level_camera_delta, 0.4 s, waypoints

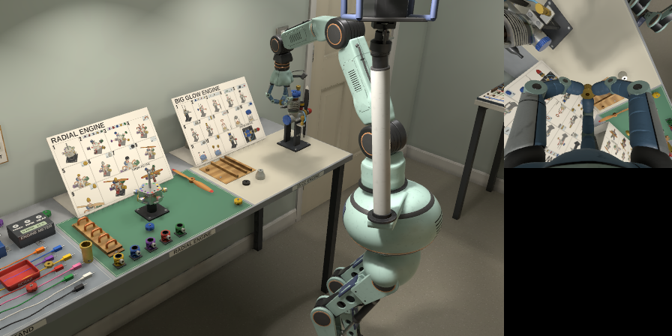R 133 809 2039, 2 100 5, -41 5 -91, 14, tips 0 -15 132, 13 8 132, -13 8 132. Base. Camera 1871, 1 48 88, 100 -2 0

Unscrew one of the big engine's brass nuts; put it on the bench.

R490595475498549503498t500523480i473483470m528483467 B501500500
